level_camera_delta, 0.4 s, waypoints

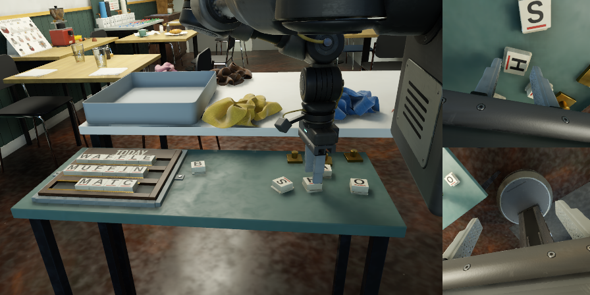R 493 107 510, 0 100 0, 87 0 -49, 110. L 195 396 694, 0 100 0, -9 0 100, 44. Base. Camera 437, -2 42 91, 100 5 0

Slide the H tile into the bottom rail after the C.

R500500500 L499518500500500500460 B500500500
